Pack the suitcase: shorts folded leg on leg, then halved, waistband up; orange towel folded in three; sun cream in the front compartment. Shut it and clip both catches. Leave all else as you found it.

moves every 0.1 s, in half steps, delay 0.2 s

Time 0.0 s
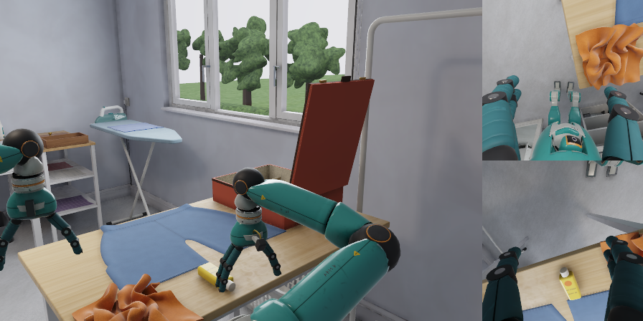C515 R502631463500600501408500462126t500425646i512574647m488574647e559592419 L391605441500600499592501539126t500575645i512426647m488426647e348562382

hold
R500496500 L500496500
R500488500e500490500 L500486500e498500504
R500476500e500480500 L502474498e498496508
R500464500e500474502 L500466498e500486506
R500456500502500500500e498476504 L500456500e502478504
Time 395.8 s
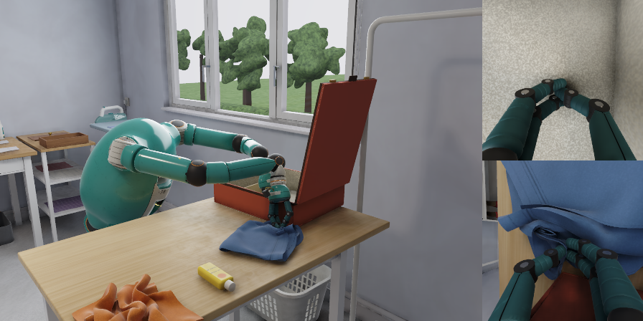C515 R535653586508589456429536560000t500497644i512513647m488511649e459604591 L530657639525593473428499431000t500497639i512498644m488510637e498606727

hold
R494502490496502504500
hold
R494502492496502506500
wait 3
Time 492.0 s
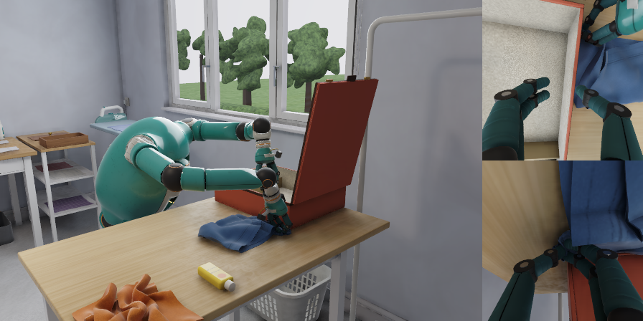C515 R535655582530591527434499575000t500497644i512510645m488506647e443600567 L521626622508596475429488431040t500529646i512472647m488472647e503588708

hold
R500500496498502500500 L510500506500500496500t500495500i500504500m500504500
L520500511500502492500i500505500m500505500
L531502517500502490500t500495500i500505500m500505500
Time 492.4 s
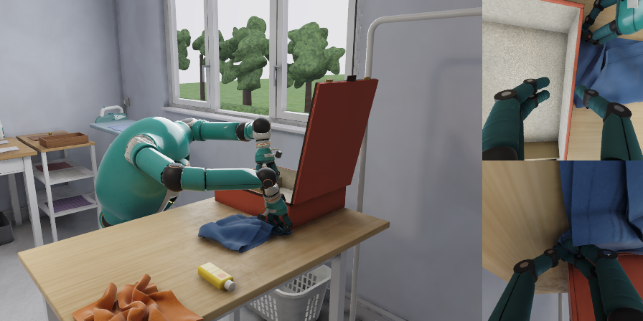C515 R535655582530592527435500576000t500497644i512510645m488506647e443600567 L522626622509596475428489431038t500528646i512473647m488473647e503588708

L539502519502502486500t500495500i500505500m500505500
L539502517502502484500t500495500i500505500m500505500
L532500511500504486500t500495500i500505500m500505500
L528506505496504486500t500495500i500505500m500505500
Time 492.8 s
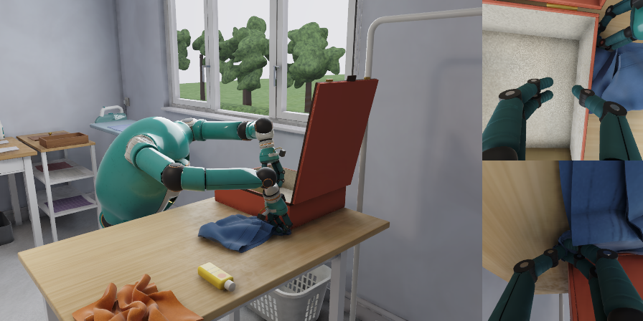C515 R535655582530592526435500576000t500497644i512510645m488506647e443600567 L530627626518595475427496432025t500521646i512479647m488479647e505587712

R502500498 L526510499494502488500t500495500i500505500m500505500
L524520493492500490500t500495500i500505500m500505500
L526528489490500490500t500495500i500505500m500505500
L526538487490502490500t500495500i500505500m500505500
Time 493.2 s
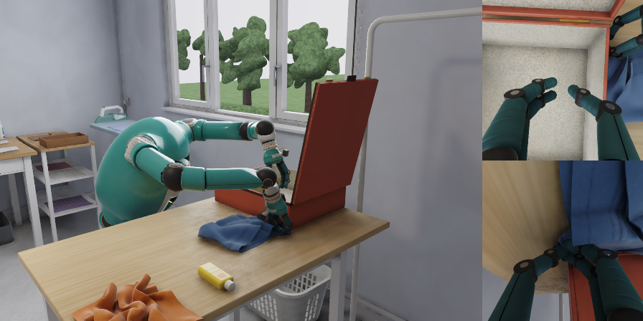C515 R535655582530592526435500576000t500497644i512510645m488506647e443600567 L537630626527591469425500434012t500515646i512486647m488486647e507589715

L524542487490502488500t500495500i500505500m500505500
L520544487488502488500t500495500i500505500m500505500
L518540485488500490500t500495500i500505500m500506500
L516540486494500494500t500496500i500505500m500505500
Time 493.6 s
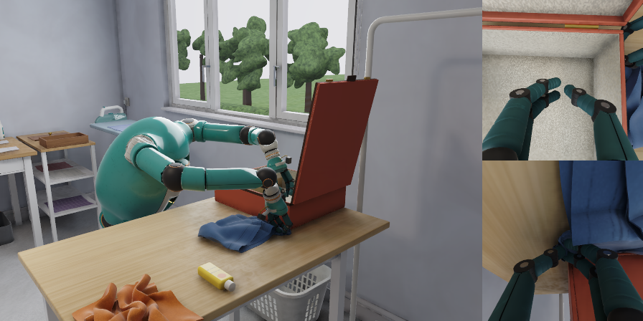C515 R535655582530592526435500576000t500497644i512510645m488506647e443600567 L541638623533587462424500435001t500509646i512491647m488491647e508596718

L512540486t500493497i500506498m500506498
L510538488t500484492i500513494m500513494
L510538488t500477486i500518490m500518490
L510536492t500482490i500514493m500514493
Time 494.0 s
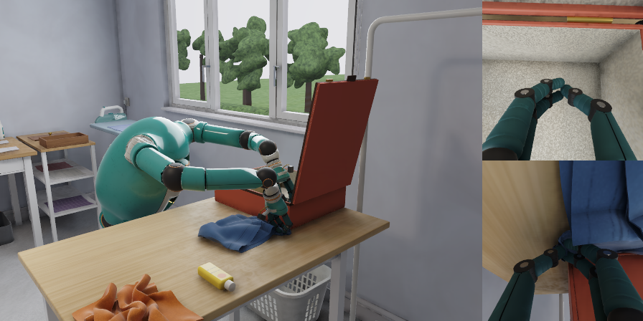C515 R536655582530592526435500576000t500497644i512510645m488506647e443600567 L544646620535585460424500435000t500504644i512496646m488496646e507601716

L506532492t500490495i500508496m500508496
L504524494t500497499i500503499m500503499
L504516496t500502501i500499501m500499501
Lm500499500
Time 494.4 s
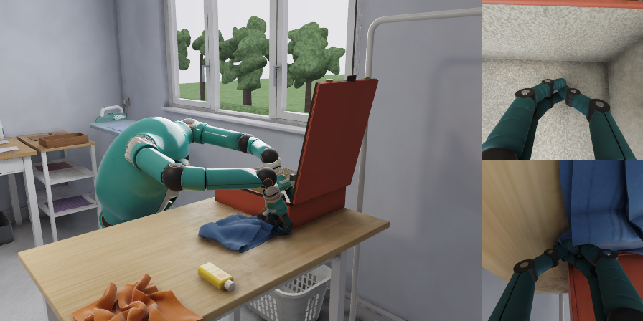C515 R536655582530592526435500576000t500497644i512510645m488506647e443600567 L546653618535585460424500435000t500503644i512496646m488496646e505604713

L500504500
hold
Lt500499499
hold
Lm500501500
hold
L498508500
L498514500
L498520500
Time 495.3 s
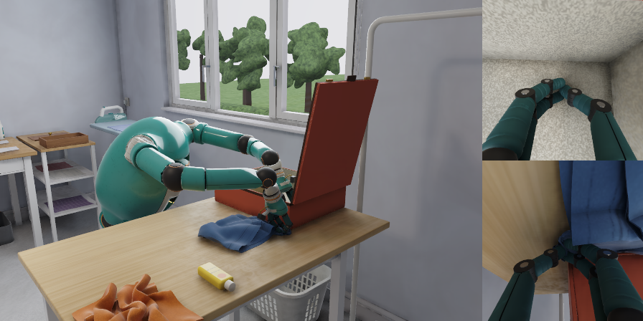C515 R535655582530592526435500576000t500497644i512510645m488506647e443600567 L546654618535585460424500435000t500504644i512496646m488496646e505604713

L498526500
L498530500m500499501
L496534500
L496538498t500499499i500501499
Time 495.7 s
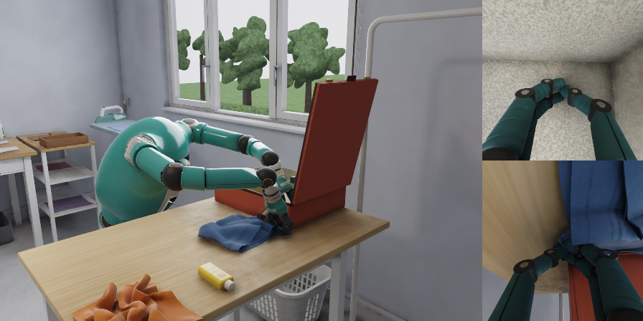C515 R535655582530592526435500576000t500497644i512510645m488506647e444600567 L546654618536584459424500435000t500504644i512496646m488497644e505605713

L496540500
L494540500
L494542498t500499500
Lt500499500
L492542498t500500499m500497504
